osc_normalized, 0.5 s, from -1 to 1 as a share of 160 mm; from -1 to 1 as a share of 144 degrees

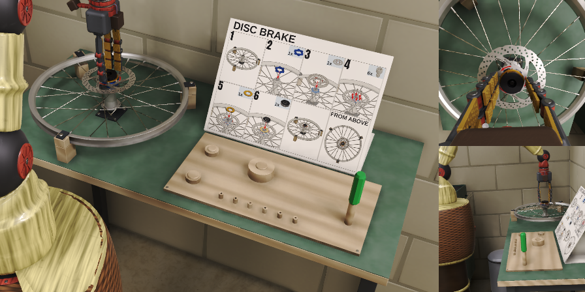R 683 -12 134, 0 0 -100, -98 21 0, 52. Base. Camera -619 -385 969, 78 4 -63, 9 -99 4

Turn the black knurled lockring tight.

[0.001, 0.002, -0.002, 0.000, 0.000, 0.424, 0.22, 0.000, 0.000, 0.000]
